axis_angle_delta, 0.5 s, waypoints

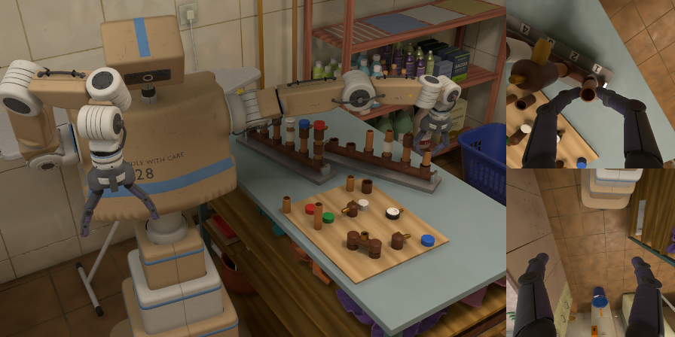R 383 -143 1116, 0 0 -100, 0 100 0, 126, tips 0 -74 146, 0 74 147. L 131 828 919, -17 4 -98, 41 91 -3, 16, tips 0 14 144, 0 -19 146. Base. Camera 1363 -180 1826, -80 28 -53, 35 94 -4

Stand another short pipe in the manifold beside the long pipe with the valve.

right position: 0.0 -0.1 0.0; rotation: 1.00 -0.03 -0.06 0.1
left position: -0.1 -0.2 -2.5; rotation: -0.15 0.13 -0.98 0.5; gripper: 0.1; thumb: 0.0 -3.9 -2.8; index: 0.0 5.5 -4.6
base: 0.0 0.0 0.0
